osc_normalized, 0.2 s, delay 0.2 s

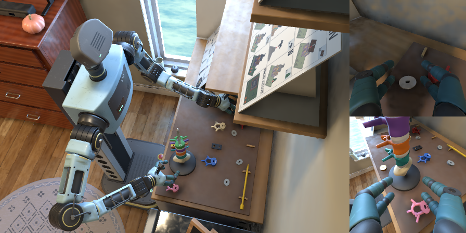R 337 -171 878, 38 66 -64, 87 -50 0, 58, tips 19 -37 131, 19 37 131, -19 37 131, -19 -37 131. L 579 280 819, 70 39 -60, 48 -88 -1, 54, tips 19 35 131, 19 -35 131, -19 -35 131, -19 35 131. Base. Camera 589 -631 2257, -19 47 -87, 97 24 -8

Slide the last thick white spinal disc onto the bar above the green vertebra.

[0.000, 0.000, 0.000, 0.000, 0.000, 0.000, -0.04, 0.000, 0.000, 0.000, 0.000, 0.000, 0.000, 0.000, 0.000, 0.000, 0.000, 0.000, 0.000, -0.006, 0.003, -0.029, 0.000, 0.000, 0.000, 0.03, 0.000, 0.000, 0.000, 0.000, 0.000, 0.000, 0.000, 0.000, 0.000, 0.000, 0.000, 0.000, 0.000, 0.000, 0.000]
